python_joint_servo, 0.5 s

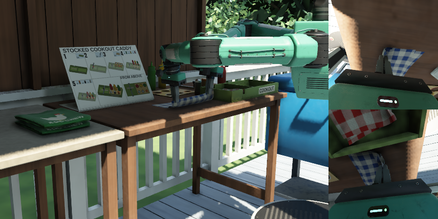R joints 102 29 -107 111 -87 67 17, 527 -47 852, 7 15 -99, -89 45 0, 2. L joints 90 38 -93 92 -82 82 -63, 619 160 844, -7 -16 -99, 90 -44 0, 2. Torso joints 514. Base. Camera 83 1650 1142, 36 -91 -21, -93 -37 0
right.servo_j([1.783, 0.512, -1.860, 1.938, -1.514, 1.172, 0.303])
right.gripper.move(0.002)
left.servo_j([1.572, 0.661, -1.630, 1.609, -1.424, 1.427, -1.093])
left.gripper.move(0.002)
torso.move(0.514)
base.move(0.000, 0.000, 0.000)

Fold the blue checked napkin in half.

right.servo_j([1.744, 0.474, -1.882, 2.016, -1.602, 1.141, 0.437])
right.gripper.move(0.000)
left.servo_j([1.546, 0.731, -1.644, 1.713, -1.455, 1.395, -1.060])
left.gripper.move(0.017)
